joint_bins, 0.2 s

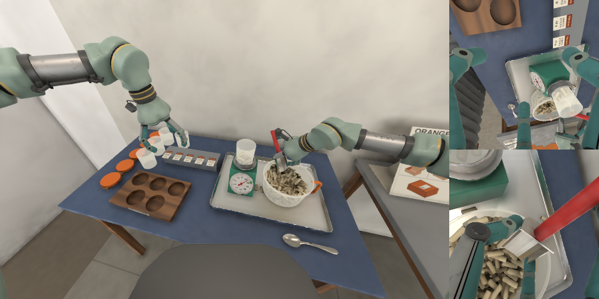R joints 97 55 -103 108 -117 55 -79, 580 -221 936, 48 34 -81, 55 -83 -2, 88, tips 0 -10 147, 66 42 145, -54 42 145. L joints 120 40 -107 99 -96 95 33, 514 183 1070, 11 -15 -98, 99 13 9, 96, tips 0 56 147, 48 -28 147, -49 -28 147. Torso joints 325. Base. Head 0 40. Camera 110 -2 1369, 76 0 -65, 0 -100 0

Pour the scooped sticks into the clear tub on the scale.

117 134 126 135 115 120 137 132 128 128 128 128 128 128 128 128 128 128 128 128 128 128 128 128 173 128 128 128 128 128 128 128 128 128 128 128 128 128 128 128
